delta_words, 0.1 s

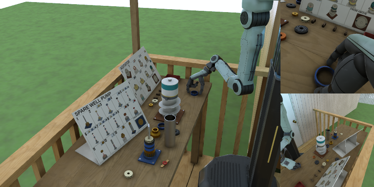R 345 972 1691, -14 92 -36, -94 0 35, 42, tips 20 14 149, 19 98 150, 8 52 89, -13 49 80. Base. Camera 994, -2 50 87, 100 4 0

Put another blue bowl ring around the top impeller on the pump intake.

R right 0 tipaway 0 close 1t500501500i500499500m500500500r500500500
